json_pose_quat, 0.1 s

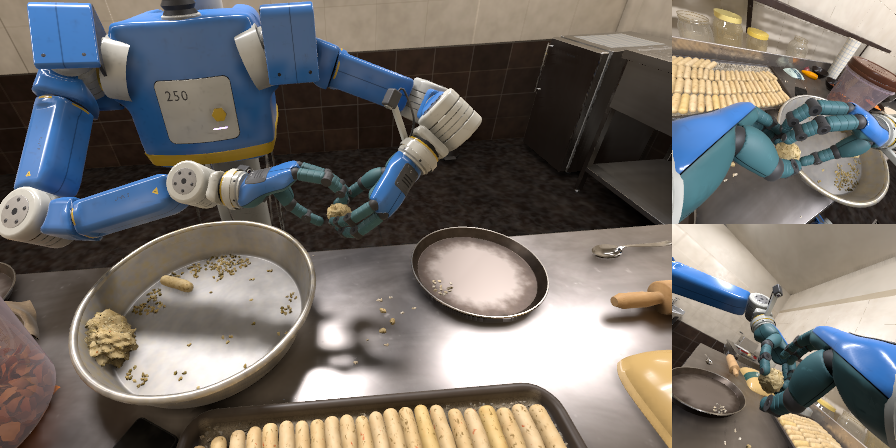R 460 244 185, 20 77 -60, 35 52 78, 67, tips 15 6 124, 21 88 125, 4 88 125. L 467 261 177, -34 -76 -56, -94 23 25, 27, tips 15 -26 125, 21 -67 125, 4 -68 126. Base. Camera 940 203 507, -80 9 -60, 14 99 -5
{"right": {"position": [0.460, 0.244, 0.185], "rotation": [0.010, 0.204, 0.871, 0.447], "gripper": 0.067, "thumb": [0.015, 0.006, 0.124], "index": [0.021, 0.088, 0.125], "middle": [0.004, 0.088, 0.125]}, "left": {"position": [0.467, 0.261, 0.177], "rotation": [0.430, 0.588, -0.658, 0.191], "gripper": 0.027, "thumb": [0.015, -0.026, 0.125], "index": [0.021, -0.067, 0.125], "middle": [0.004, -0.068, 0.126]}, "base": [0.000, 0.000, 0.000]}

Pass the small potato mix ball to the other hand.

{"right": {"position": [0.452, 0.221, 0.202], "rotation": [0.011, 0.204, 0.871, 0.447], "gripper": 0.070, "thumb": [0.015, 0.005, 0.124], "index": [0.021, 0.089, 0.125], "middle": [0.004, 0.089, 0.125]}, "left": {"position": [0.471, 0.290, 0.165], "rotation": [0.414, 0.595, -0.664, 0.184], "gripper": 0.025, "thumb": [0.015, -0.027, 0.124], "index": [0.021, -0.066, 0.125], "middle": [0.004, -0.067, 0.126]}}
